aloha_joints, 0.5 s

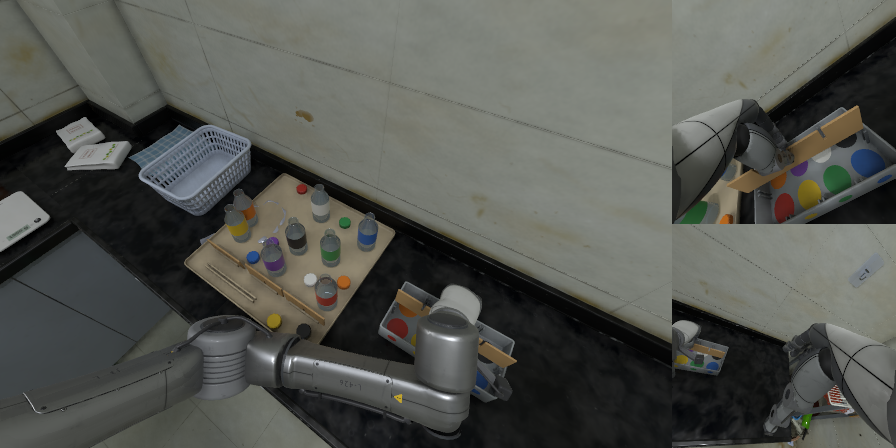R joints 81 56 -44 100 -113 96 -126, 631 -152 1206, 0 0 -100, 100 0 0, 104, tips 9 -10 133, 25 112 135, 7 113 135, -11 113 131. L joints 42 15 -41 83 0 -87 68, 743 110 866, 9 3 -100, -93 -35 -9, 0, tips 17 -43 134, 18 -57 135, 7 -49 67, -11 -47 60. Torso joints 745. Base. Camera 451 71 1470, 33 50 -80, 81 -58 -3
[0.735, 0.265, -0.721, 1.453, 0.000, -1.517, 1.183, 0.00, 0.017, -0.043, 0.134, 0.018, -0.057, 0.135, 0.007, -0.049, 0.067, -0.011, -0.047, 0.060, 1.420, 0.985, -0.764, 1.750, -1.972, 1.684, -2.196, 1.00, 0.009, -0.010, 0.133, 0.025, 0.112, 0.135, 0.007, 0.113, 0.135, -0.011, 0.113, 0.131, 0.745, 0.000, 0.000, 0.000]

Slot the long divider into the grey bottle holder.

[0.712, 0.253, -0.742, 1.418, -0.063, -1.465, 1.237, 0.00, 0.017, -0.062, 0.126, 0.021, -0.037, 0.126, 0.007, -0.048, 0.067, -0.011, -0.047, 0.060, 1.421, 0.985, -0.764, 1.750, -1.972, 1.684, -2.196, 1.00, 0.009, -0.010, 0.133, 0.025, 0.112, 0.135, 0.007, 0.113, 0.135, -0.011, 0.113, 0.131, 0.745, 0.000, 0.000, 0.000]
